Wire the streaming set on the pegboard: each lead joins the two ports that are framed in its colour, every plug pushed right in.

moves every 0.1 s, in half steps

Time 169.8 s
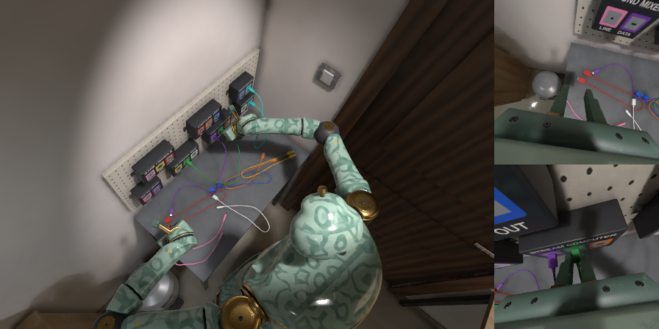C562 R503776434453580537562501578014e599720404 L455779321462587533565500576030e441712242

R498504499
hold
hold
R505496497
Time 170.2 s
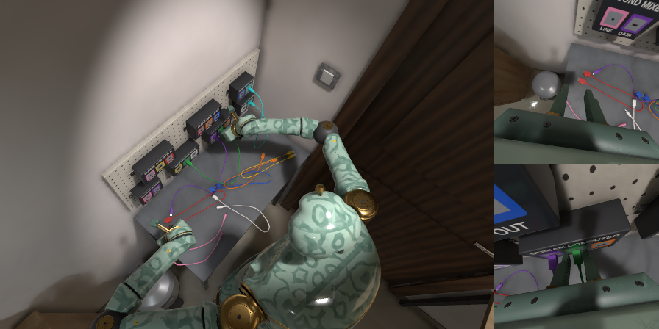C562 R503776434453580537562500578024e599720404 L455779321462587533565500576030e441712242

R515480490
R529464479498500499500
R552460462492502490500
R574468450486510482500e538458506
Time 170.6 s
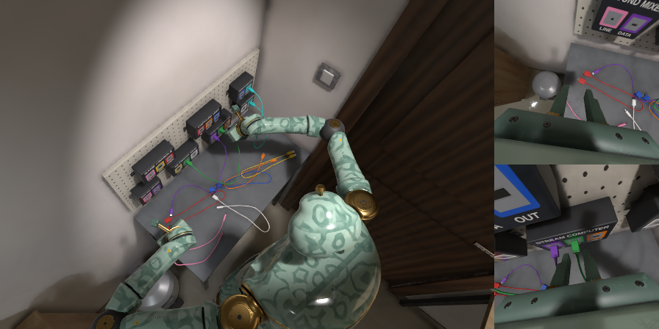C562 R510770429456582536563500578024e605716405 L455779321462587533565500576030e441712242

R595484449487526486500e553464504
R608506455493540494506e564480501
R613530466499552498500
R612550479501558498500
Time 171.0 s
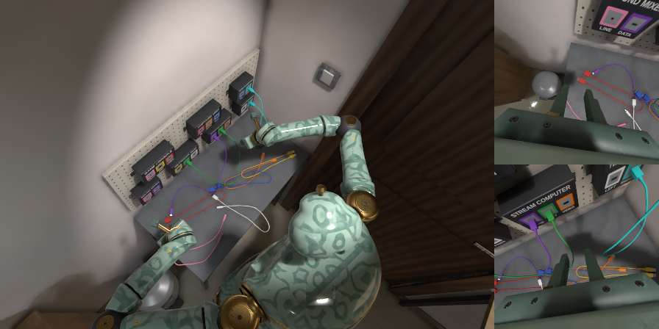C562 R532771420471586541582500557030e618711405 L455779321462587533565500576030e441712242

R605568487499562498500
R599580494499566498500
R594590499501566498500
R584594504500562500500
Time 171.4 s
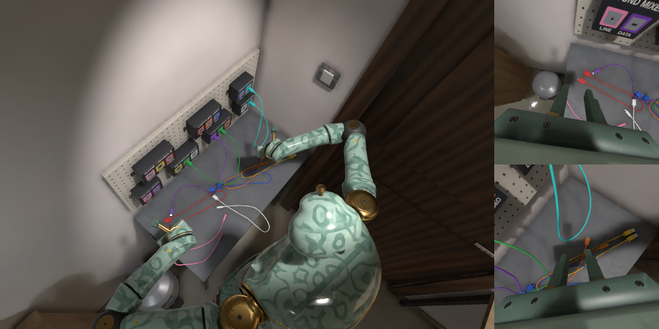C562 R553788418493587550599500513030e624718404 L455779321462587533565500576030e441712242

R572600509500556500500
R556602515500548500500
R517586528500532500500
R481568538500518500500e449532498
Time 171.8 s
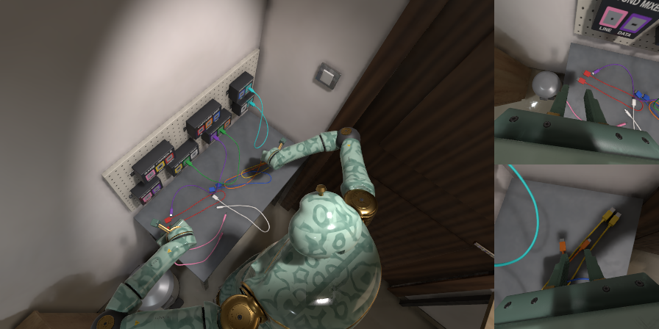C562 R564809422511587549598500478030e622728403 L455779321462587533565500576030e441712242

R455542544e440520500
R450518540
R466504524
R488498507
